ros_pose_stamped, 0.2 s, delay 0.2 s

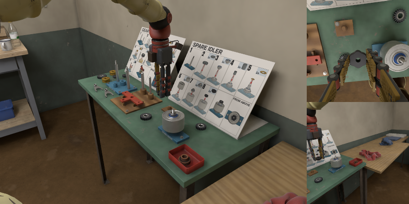R 802 58 139, 1 -1 -100, -44 -90 0, 36. Camera 67 -419 548, 72 51 -47, 56 -83 -3
pose: {position: {x: 0.8022, y: 0.0581, z: 0.1391}, orientation: {x: 0.974, y: -0.225, z: 0.004, w: 0.002}}
gripper: {position: 0.0362}

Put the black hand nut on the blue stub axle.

pose: {position: {x: 0.7501, y: -0.0125, z: 0.1622}, orientation: {x: 0.979, y: -0.205, z: -0.001, w: 0.002}}
gripper: {position: 0.0278}
